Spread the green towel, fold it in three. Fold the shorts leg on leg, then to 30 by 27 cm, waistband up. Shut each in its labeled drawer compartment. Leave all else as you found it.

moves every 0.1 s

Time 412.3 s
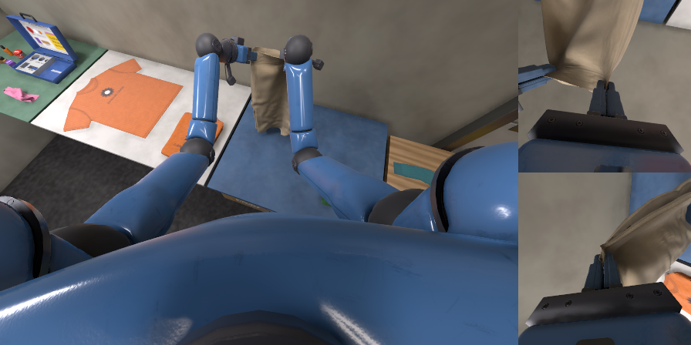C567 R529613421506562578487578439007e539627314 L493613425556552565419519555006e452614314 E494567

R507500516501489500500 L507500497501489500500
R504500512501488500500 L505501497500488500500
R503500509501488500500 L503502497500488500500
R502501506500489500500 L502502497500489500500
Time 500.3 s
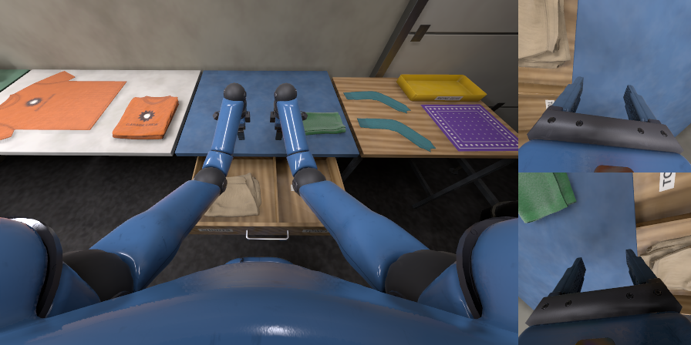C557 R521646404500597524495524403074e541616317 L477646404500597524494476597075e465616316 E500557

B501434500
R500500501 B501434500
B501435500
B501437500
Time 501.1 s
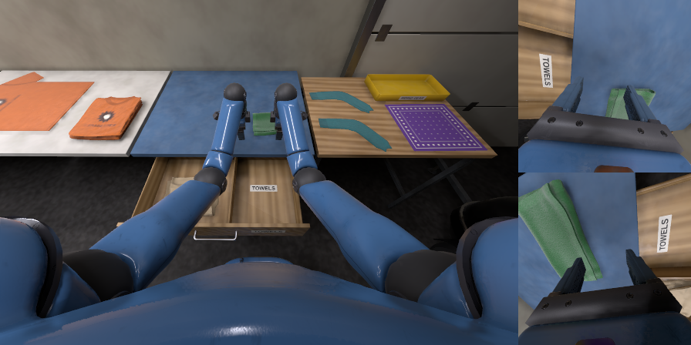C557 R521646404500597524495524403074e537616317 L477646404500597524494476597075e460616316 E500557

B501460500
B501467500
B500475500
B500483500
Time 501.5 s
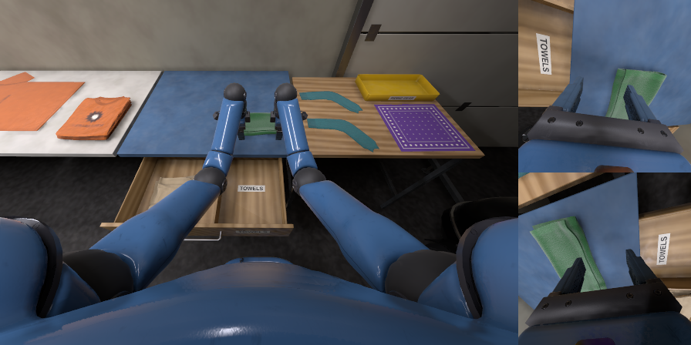C557 R521647404500597524495524403074e536616316 L477646404500597524494476597075e460616316 E500557

B500490500
B501496500
B506498500
B513495500
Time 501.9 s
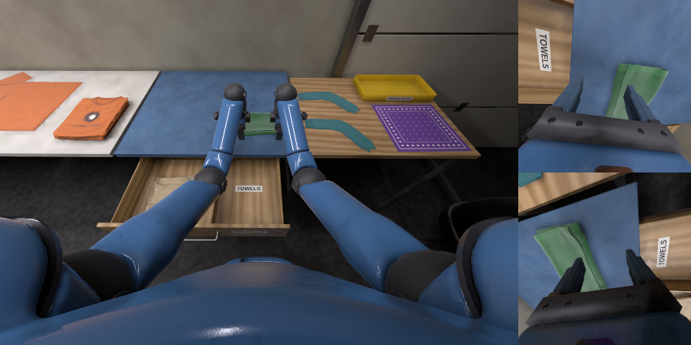C557 R521646405500597524495524403074e538616317 L477646404500597525494476597075e461616317 E500557

B519491500
B523489500
B525488500
B523489500
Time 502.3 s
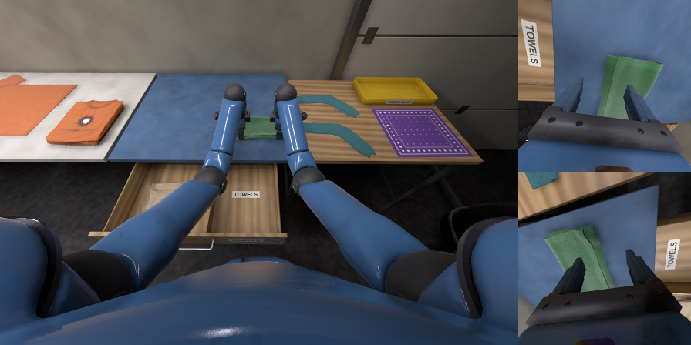C557 R521647404500597524495524403074e537616316 L477646404500597524494476597075e460616316 E500557

B518491500
B511495500
B504498500
hold
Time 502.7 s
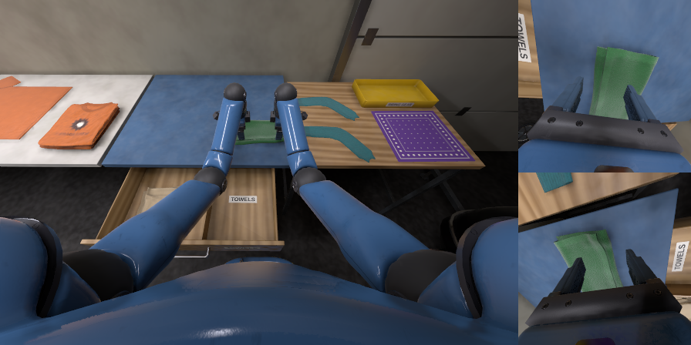C557 R521647404500597524495524403074e537616316 L477647404500597524494476597075e461616315 E500557

hold
hold
hold
hold
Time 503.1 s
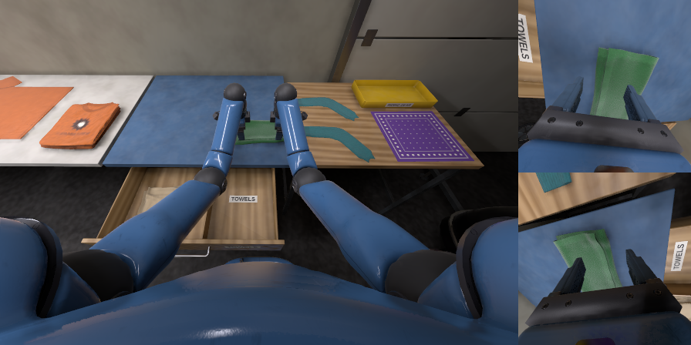C557 R521646405500597524495524403074e537616317 L477646404500597524494476597075e461616316 E500557

hold
hold
hold
R498503502499499500495 L499503501499500500495
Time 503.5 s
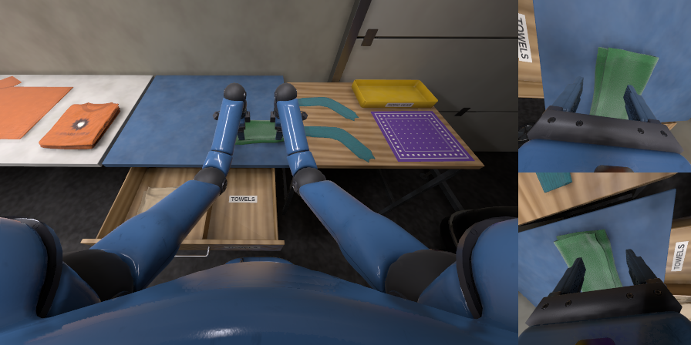C557 R521646404500597524495524403074e537616317 L477646404500597524494476597075e461616316 E500557

R497507505498499500500 L497507503498500500500
R495511507497499500500 L496512504497501500500
R494514508496498499500 L496515504496501500500
R495516507496497499500 L496516504495501500500
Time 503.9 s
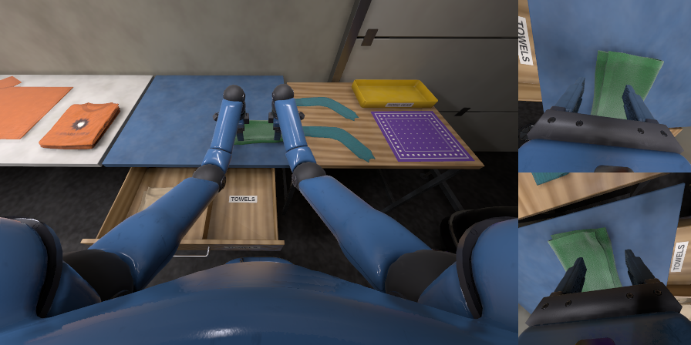C557 R519652407500598519498519402069e536612320 L475651406500598520495480598070e460614318 E500557

R495515506496498500500 L497516503495501500500
R497516504497498500500 L498516502497500500500
R498517502498498500500 L498517501498500500500
R498518501498499500500 L499518501498500500500
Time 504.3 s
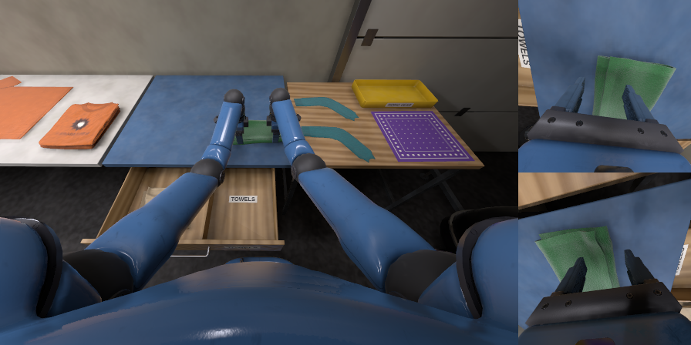C557 R518658409500599514501514401069e535606323 L474658407500599514496486599070e459610320 E500557

R498517501 L500517502
R499514500 L500514501
R500510500499501500500 L500510499
R500505500 L500505499
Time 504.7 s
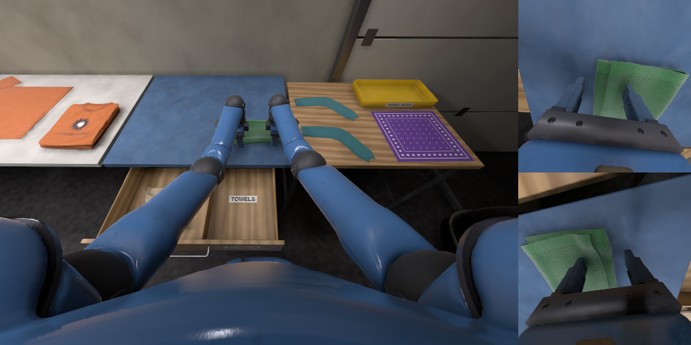C557 R517666409500599512501512401069e535604324 L474666407500599513496487599070e459610321 E500557

hold
hold
hold
L500500500
hold
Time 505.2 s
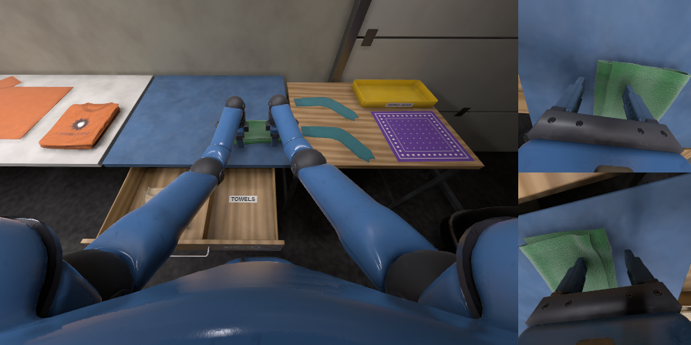C557 R517666410500599512500512401069e535603325 L474666407500599513496487599070e459610321 E500557

hold
R501499499
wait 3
R500499500
L500499500
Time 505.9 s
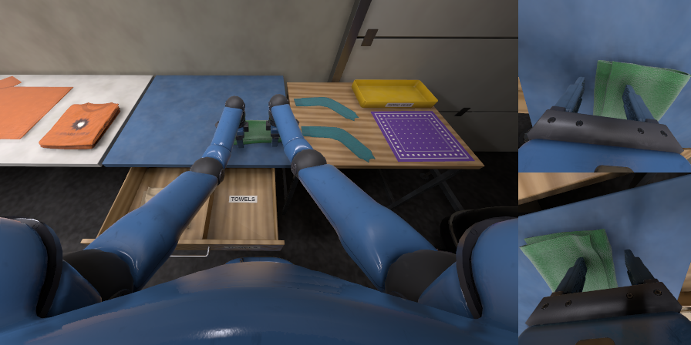C557 R517666409500599512500512401069e535604324 L474666407500599513496487599070e459610321 E500557

Re500508499 Le500503502
Re500513499 Le500508502
Re500518499 L500499499e500512502
Re500511499 L500499499499500500500e500506502
R500499500e500521499 Le501515502
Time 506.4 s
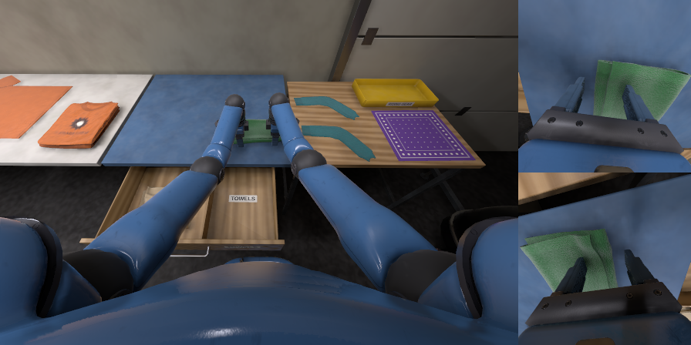C557 R518663410500599512500512401069e535602325 L474663407500599512496488599070e459608322 E500557

Re500523500 Le500520502
R500498500e500520501 Le501518502
Re500518501 Le501516502
Re500516501 Le501515503
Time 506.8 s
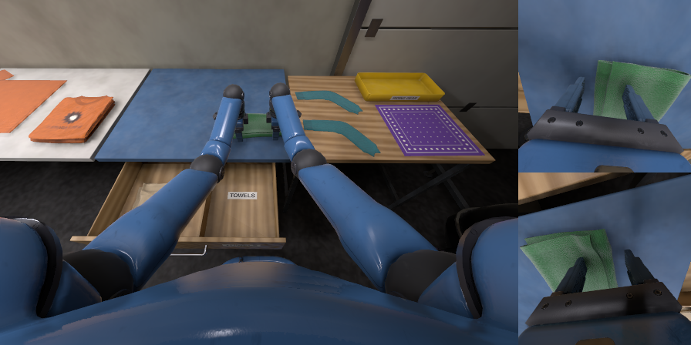C557 R518653409500599512500512401069e535602324 L474654407500599512496488599070e460607322 E500557

Re499516502 Le501514503
Re499515502 Le501514503
Re499515503 Le501514503
Re499515503 Le501514503
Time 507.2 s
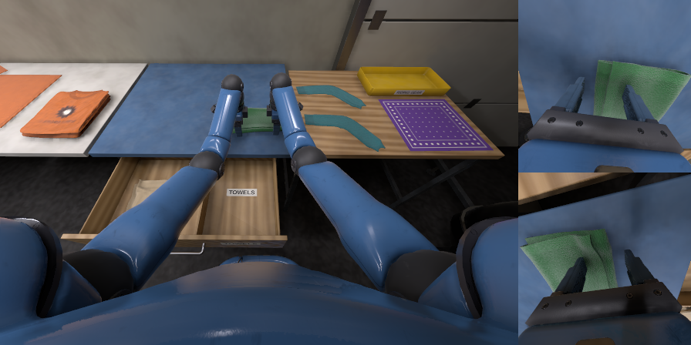C557 R517645409500599512500512401069e535602325 L474646407500599512496488599070e460606323 E500557

Re499514503 Le501513504
Re499513503 Le501512504
Re499511503 L500500500e501511503
R500500500e500509502 Le501509503
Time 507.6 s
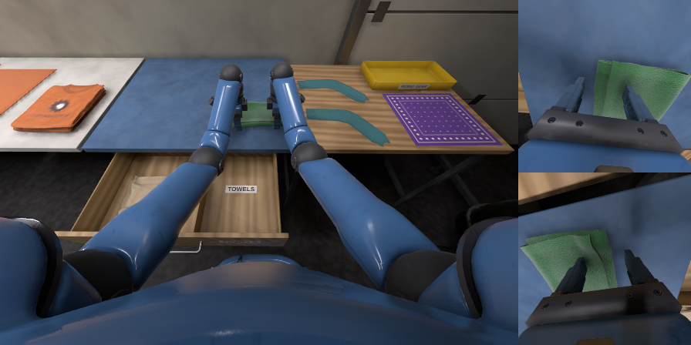C557 R517636409500599512500512401069e535598327 L474636407500599512496488599070e460602325 E500557

Re500507502 Le501507502
hold
R500500499e500505500 Le500504501
hold
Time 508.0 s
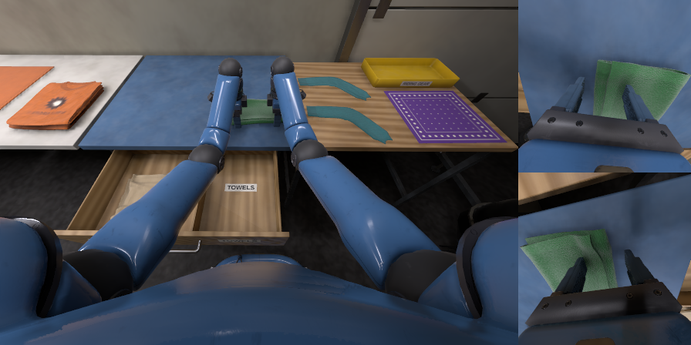C557 R518632409500599512500512401069e534597328 L474632407500599512496488599070e460600326 E500557

hold
L500500500
hold
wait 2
R500501500
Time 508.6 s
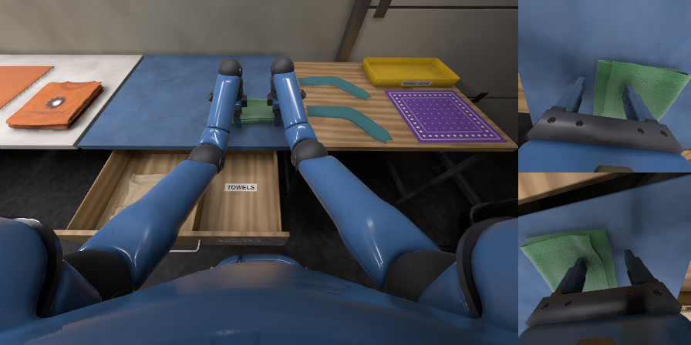C557 R517632409500599512500512401069e534597328 L474633407500599512496488599070e460601326 E500557

R500502500 L500501500
R500502500 L500502500
L500502500
R500501500
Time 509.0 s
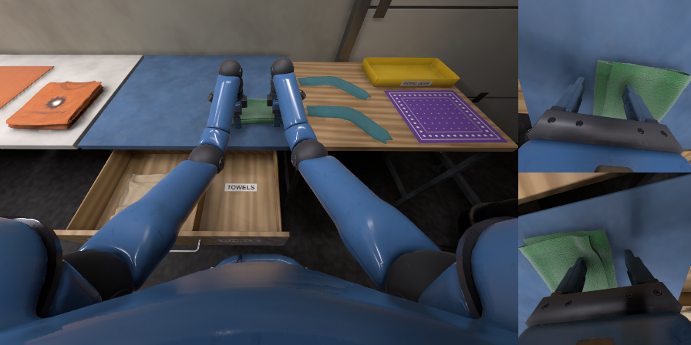C557 R517633410500599512500512401069e534597328 L474633407500599512496488599070e460601326 E500557

R500501500 L500501500
R500501500
R500501500 L500501500
R500502500 L500501500
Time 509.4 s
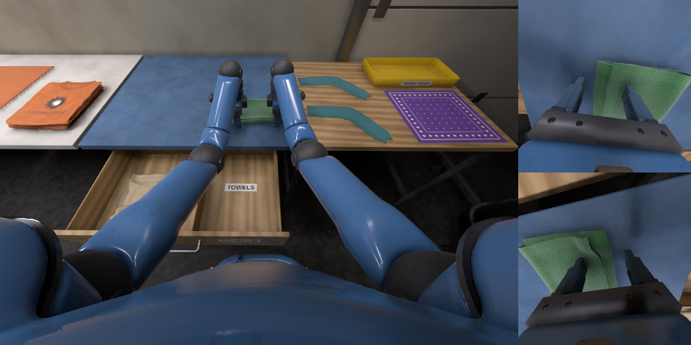C557 R517634410500599512500512401069e534597328 L474634408500599512496488599070e460601326 E500557

L500501500
L500501500
R500501500500500500493 L500501500500500500493
L500501501
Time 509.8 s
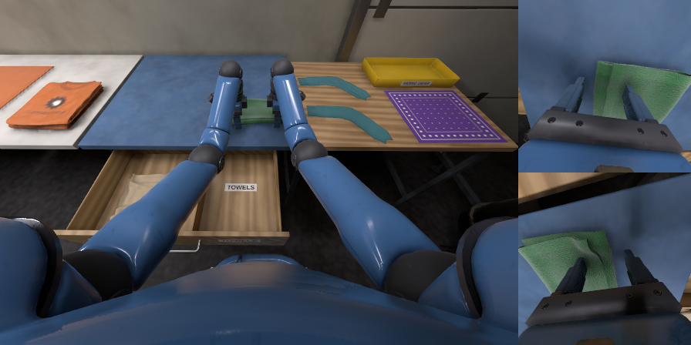C557 R517634410500599512500512401069e534597328 L474634408500599512496488599070e460601326 E500557

R500501502500500500486 L500500502500500500486
R500500504 L500500503
R500500504500499500493 L499500504500500500493
R500501503 L499501504
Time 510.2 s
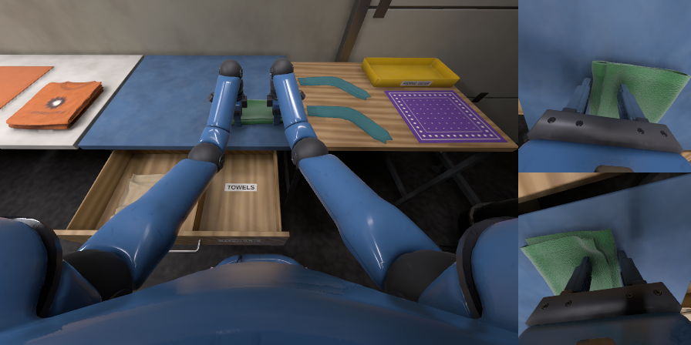C557 R517634411500599512501512401048e534595328 L474634409500599512496488599049e460599327 E500557

R500501503500500500491 L500501503500500500490
R500501504 L500501504
R500501504500500500495 L500502504500500500496
R500502504 L500501504
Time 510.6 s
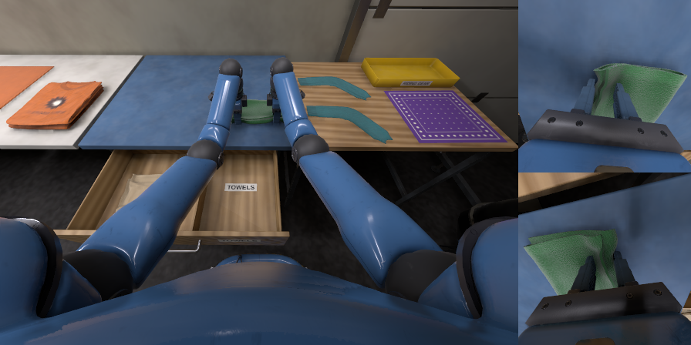C557 R517634413500599512501512401034e534593329 L474634411500599513496487599035e460597328 E500557

R500502504500500500491 L500502504500500500490
R500502504 L500502504500500500490
R500503503500500500494 L500502503499500500495
R500502504 L500502504
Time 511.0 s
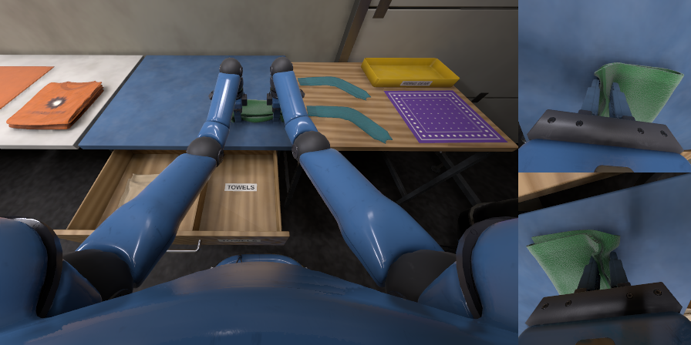C557 R517635415500599513501513401021e534591330 L474634412500599512496488599022e460595329 E500557

R500503504499500500490 L500503504500500500490
R500503504499500500490 L500502505500500500490
R500503504500500500492 L499503505500500500492
R500503504500500500492 L499504504500500500492
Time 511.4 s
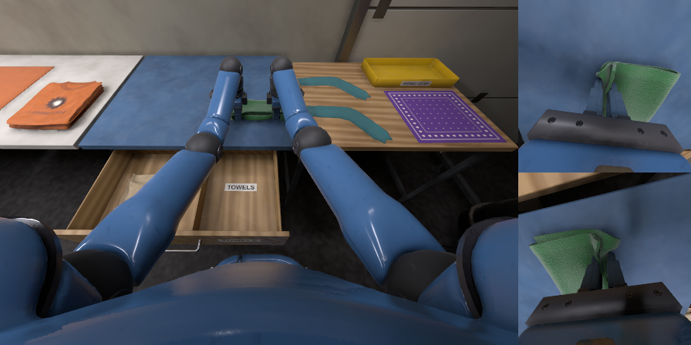C557 R517634416500599513501513401015e534587332 L474634414500599513496487599013e460592330 E500557

R500504504500500500492 L499504504499500501494
R500504504500500500492 L500504504499500501494
R501504502499500500493 L500504502500500500494
hold
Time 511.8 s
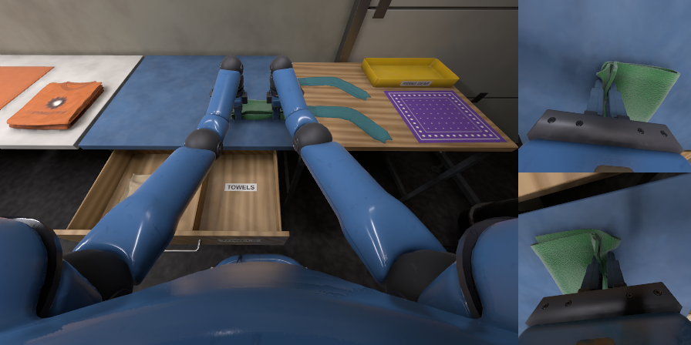C557 R517634417500599513501513401014e534585332 L474634415500599513496487599011e460590331 E500557

hold
hold
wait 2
R500502499501500500500 L499502500
R500501498502500500500 L499501498502500500500
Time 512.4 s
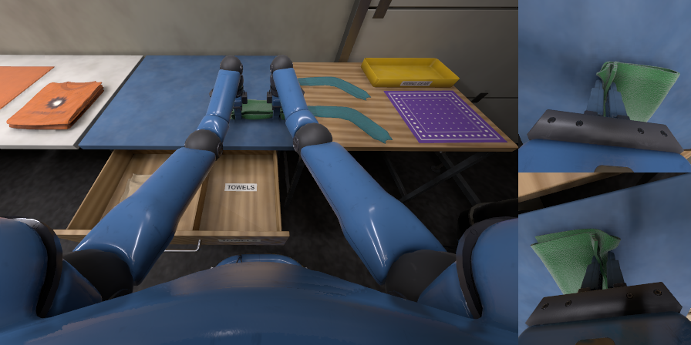C557 R517634417500599514501514401014e534587332 L474634415500599513496487599011e460591331 E500557

R500499496503500500500 L499499497504500500500
R500496493504500500500 L500497495504501501500
R500495491504500500500 L500495493504501501500
R500494491504500500500 L500494494505500500500
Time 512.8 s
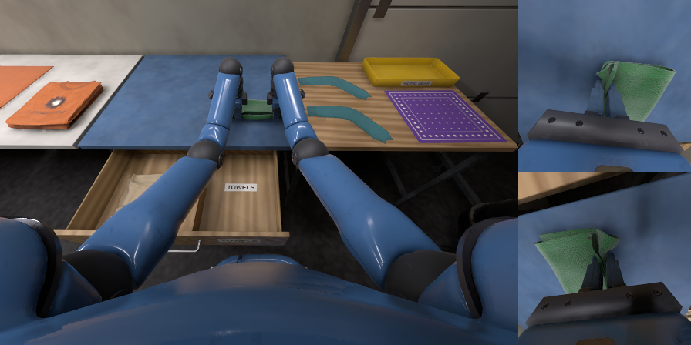C557 R517632414500598520501520402013e534597328 L474632413500598519497481598011e460599327 E500557

R500493492505500500500 L500494494505500500500
R500493493505501499500 L500494495505500500500
R501495494503501499500 L500495496504500500500
R501496496502500500500 L500496496503500500500
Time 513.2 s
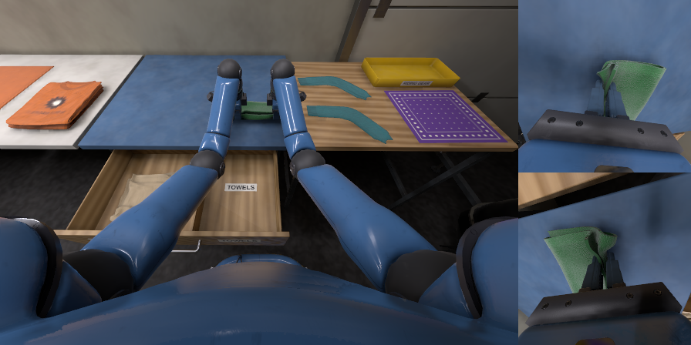C557 R517630411501597526500526403013e534604324 L474630411500597526496474597011e460605324 E500557

R500498498
hold
hold
hold
hold
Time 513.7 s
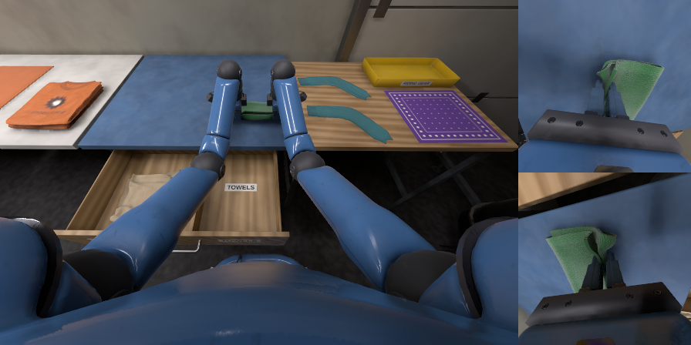C557 R517630410500596527500527404013e534605323 L474630410500596527496473596011e460606323 E500557

B498501500
B490505500
R500499499 B477510500
R499497497501500500500 B464516499
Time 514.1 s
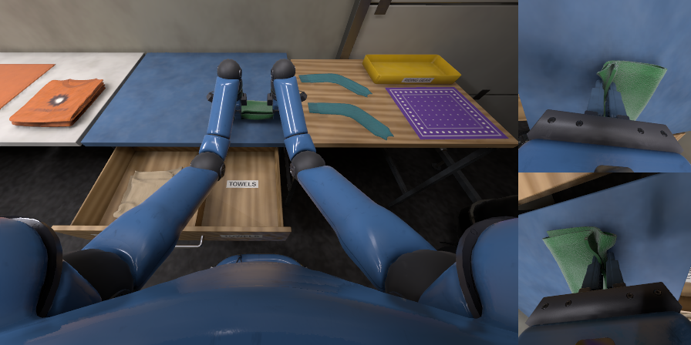C557 R517630410500597526500526403013e534605322 L474630409500597526496474596011e460606321 E500557

B455521499
B449524500
B448524500
B450523499
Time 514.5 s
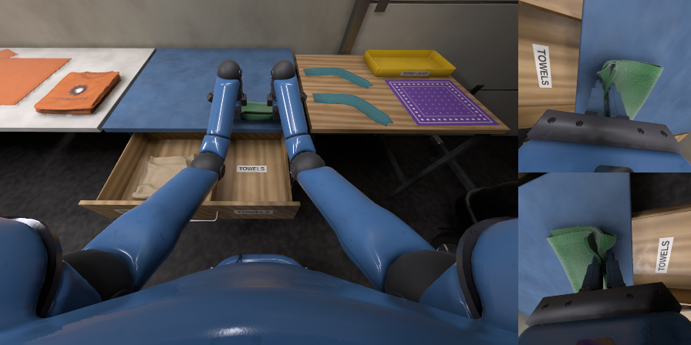C557 R517629411500596527500527404013e535605324 L474629410500596527496473596011e461606323 E500557

B457520499
B466515500
B477510500
B490505500
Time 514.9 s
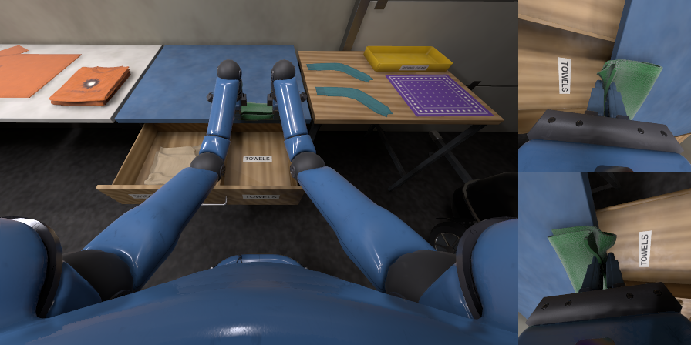C557 R518629411500596528500528404013e535606324 L474629411500596527496473596011e461606324 E500557

hold
hold
hold
hold
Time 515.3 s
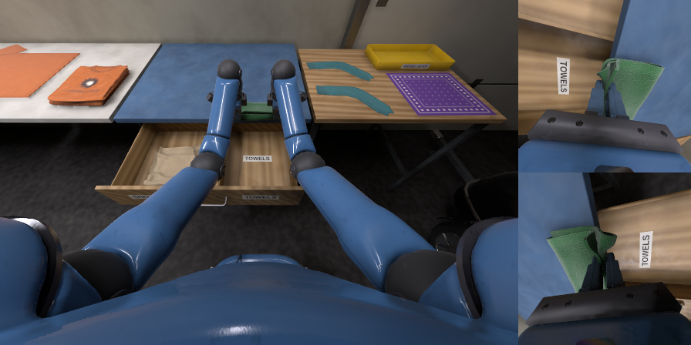C557 R517630410500596527500527404013e534605323 L474630410500596527496473596011e460606322 E500557

hold
hold
hold
hold
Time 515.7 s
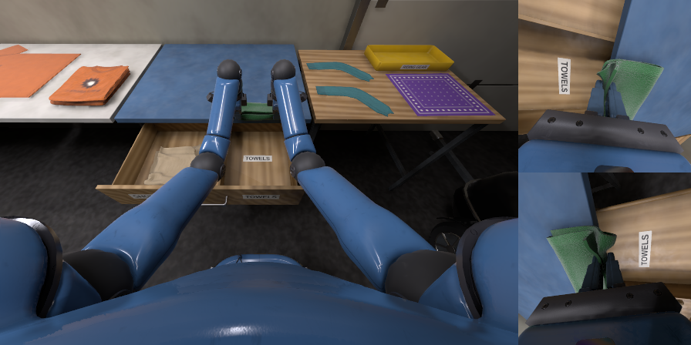C557 R517630410500596527500527404013e534605323 L474630410500596527496473596011e460606323 E500557

hold
hold
hold
R500500500 L500500500
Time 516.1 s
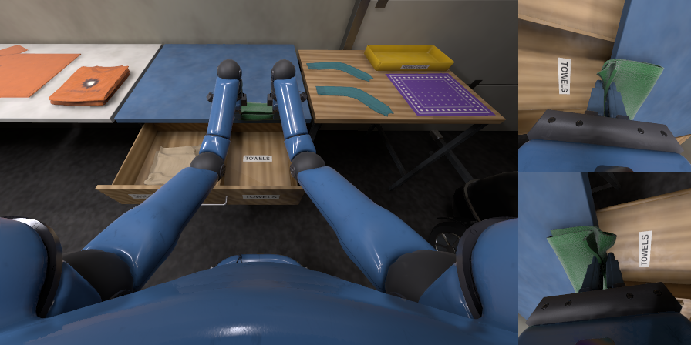C557 R517629410500596527500527404013e534605323 L474629410500596527496473596011e460606323 E500557

Re500497499 Le500498498
Re501495497 Le499495497
R500500499e501493497 L500500499e499493497
Re501493496 Le499493496
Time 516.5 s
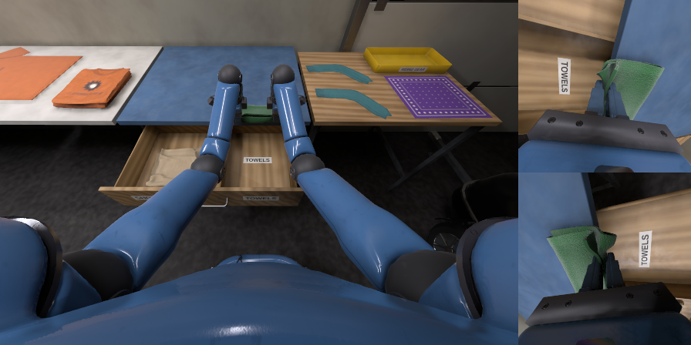C557 R517633410500596527500527404013e535607322 L474633410500596527496473596011e460608322 E500557

Re501491496 Le499491496
Re501489496 Le499489496
R500500500e501488496 Le499488495
Re501487496 Le499488495
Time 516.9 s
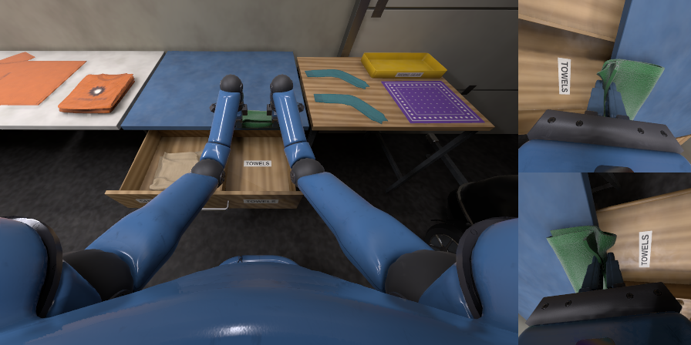C557 R517642410500596527500527404013e535611321 L474642410500596527496473596011e460612320 E500557

Re501487496 Le499487495
Re501486496 Le499486496
Re501487496 Le499487496
Re501488497 Le499488497
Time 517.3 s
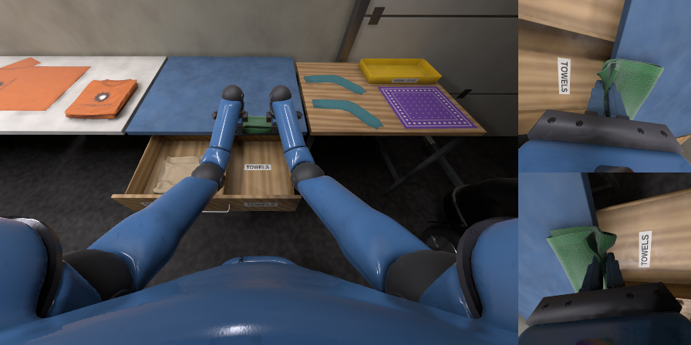C557 R517651410500596527500527404013e535614319 L474651410500596527496473596011e459615318 E500557

R500499500e501489497 Le499489497
Re501490498 L500499500e499490498
Re500492498 Le500492498
R500499499
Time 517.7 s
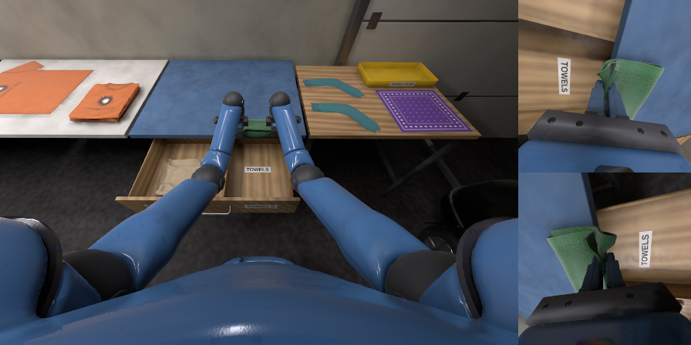C557 R517656411500596527500527404013e536614318 L474656410500596527496473596011e459615317 E500557

Re500497499 L500498500e500497499
hold
hold
hold
hold
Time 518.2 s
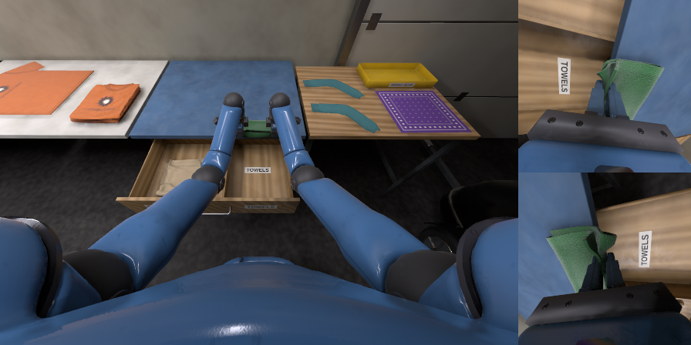C557 R517657410500596527500527404013e536614318 L474657410500596527496473596011e459615317 E500557

R500500496 L500501495
R500502491 L499502490
R499505486 L499505485
R499507483500499500500 L499508483501499500500
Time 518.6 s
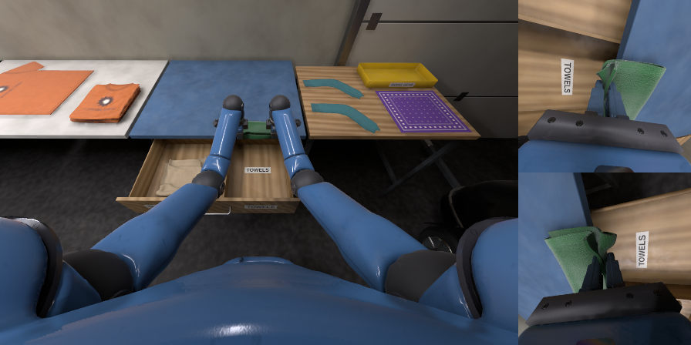C557 R517659407500596527500527404013e536618315 L474658406500596527496473596011e459620314 E500557

R499510484 L499511485
R499512487 L499512487
R499515490 L499515489
R499517491 L499517491
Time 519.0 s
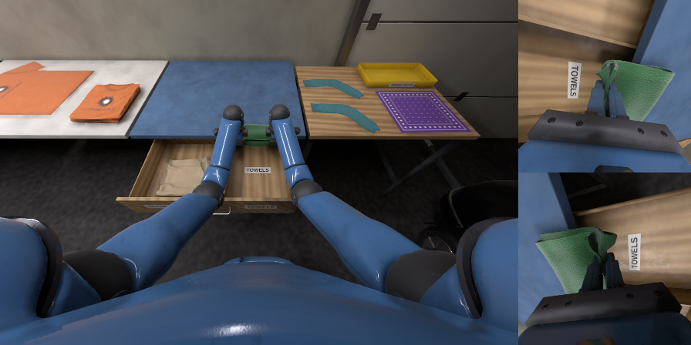C557 R517663401500596527501527404013e537625309 L473663401500596528495472596011e458626308 E500557

R499518491 L499518492
R499519491 L500519491
R500518492 L500518491500500500500
R500518491 L500518491
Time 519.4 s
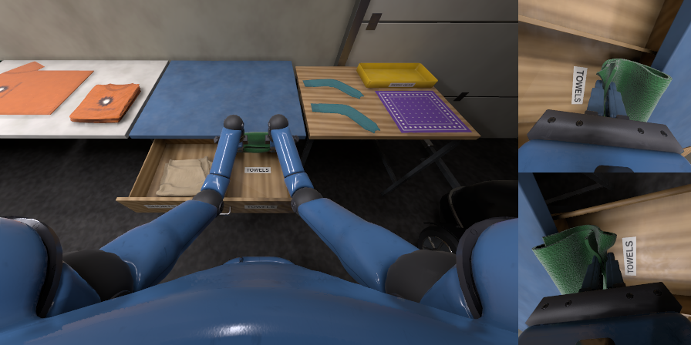C557 R517673397500596527501527404013e537629305 L473673397500596527496473596011e457630303 E500557

R500518491 L500517492499500500500
R500518491499500500500 L500517491
R500516490 L500517490
R500516489499500500500 L500517489499500500500
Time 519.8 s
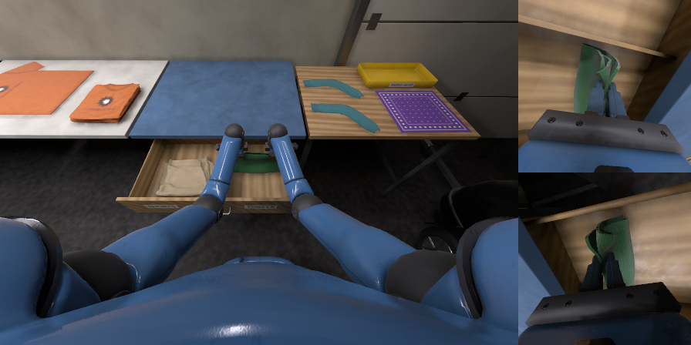C557 R516681393500596526501526404013e538632301 L473681392500596526496474596011e457633299 E500557

R500515488499500500500 L500515488
R500515487498500500500 L500515487499500500500
R500514486 L500514486499500500500
R500514485499499500500 L500513485499500500500
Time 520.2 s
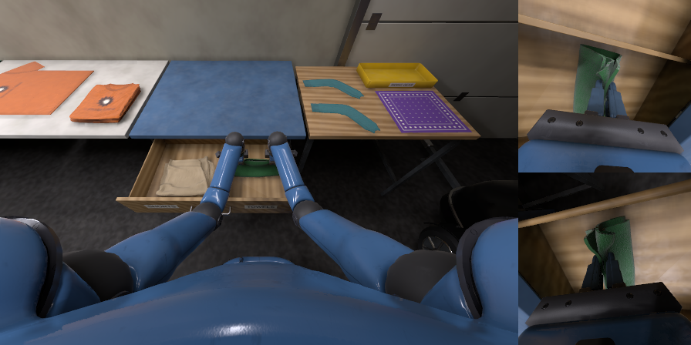C557 R517688387500597524500524403013e539636296 L473688387500597524495476597011e456637294 E500557

R500513485498499500500 L500513485498500500500
R500512484498500500500 L500513484
R500512484498500500500 L500512484498500500500
R500512483498500500500 L500512484498500500500
